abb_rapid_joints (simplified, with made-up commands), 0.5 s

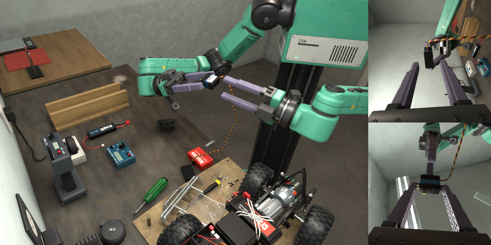R joints -11 28 53 91 147 -101 -61, 352 -352 312, 39 81 43, -92 39 8, 51. L joints 60 -3 -61 69 133 -54 20, 379 -290 312, -40 -92 4, -10 0 -99, 42. Torso joints 878. Camera 997 -299 699, -76 -12 -64, -18 98 2
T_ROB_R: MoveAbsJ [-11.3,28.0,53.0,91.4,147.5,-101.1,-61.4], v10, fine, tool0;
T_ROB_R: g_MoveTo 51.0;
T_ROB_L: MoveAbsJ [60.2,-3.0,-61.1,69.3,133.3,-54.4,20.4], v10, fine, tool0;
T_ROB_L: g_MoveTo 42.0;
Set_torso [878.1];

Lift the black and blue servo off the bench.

T_ROB_R: g_MoveTo 41.0;
T_ROB_L: MoveAbsJ [59.8,-4.5,-61.1,68.6,132.9,-53.1,20.3], v20, fine, tool0;
